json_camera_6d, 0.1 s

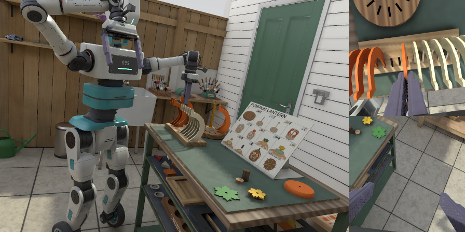R -190 -205 954, 19 97 -15, -74 4 -68, 128. L 64 -85 1420, -15 96 23, 38 28 -88, 5. Base. Camera 459, 16 -96 -24
{"right": {"position": [-0.190, -0.205, 0.954], "rotation": [0.650, -0.238, -0.722, -0.736, 0.041, -0.676], "gripper": 0.128}, "left": {"position": [0.064, -0.085, 1.420], "rotation": [0.912, 0.047, 0.408, 0.381, 0.277, -0.882], "gripper": 0.005}, "base": [0.000, 0.000, 0.000]}

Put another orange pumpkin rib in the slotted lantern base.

{"right": {"position": [-0.190, -0.205, 0.955], "rotation": [0.650, -0.238, -0.722, -0.736, 0.041, -0.676], "gripper": 0.128}, "left": {"position": [0.089, -0.102, 1.441], "rotation": [0.863, 0.015, 0.505, 0.481, 0.280, -0.830], "gripper": 0.000}, "base": [0.000, 0.000, 0.000]}
